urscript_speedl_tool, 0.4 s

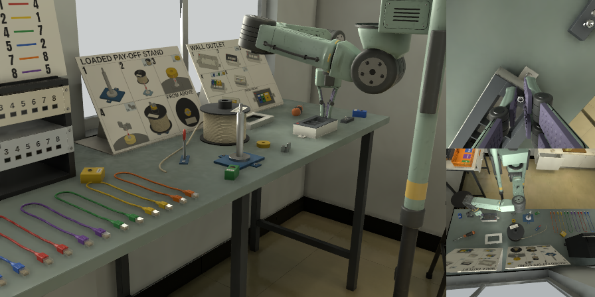R 360 409 1687, 0 100 0, 99 0 -10, 8. Base. Camera 464, 0 31 95, 100 -1 0

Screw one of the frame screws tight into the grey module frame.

speedl(in_tool([-0.007, 0.014, 0.000, 0.02, 0.00, 2.23]), a=5)
rq_move(255)
set_base([0.000, 0.000, 0.000])
